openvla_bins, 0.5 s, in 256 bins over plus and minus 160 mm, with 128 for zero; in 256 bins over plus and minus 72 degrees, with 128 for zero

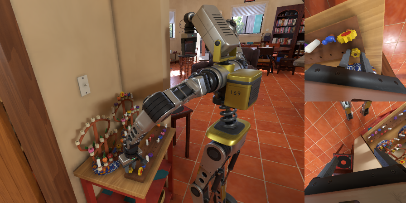R 246 -329 1099, 6 92 38, -72 30 -62, 110. L -117 353 865, -11 83 55, -77 28 -57, 31. Base. Camera 1456, -6 -92 -38

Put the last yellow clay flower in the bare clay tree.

128 128 128 128 128 128 255 128 134 130 128 129 128 71 128 128 128
